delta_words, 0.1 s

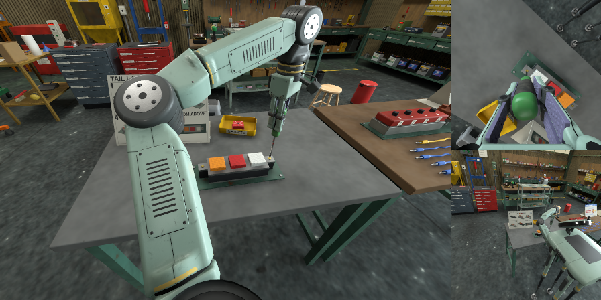R 166 282 472, 2 100 2, -68 2 -74, 28. Base. Head -7 40. Camera 495, 0 64 77, 100 0 0

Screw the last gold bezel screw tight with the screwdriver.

R away 1 ccw 31 close 6
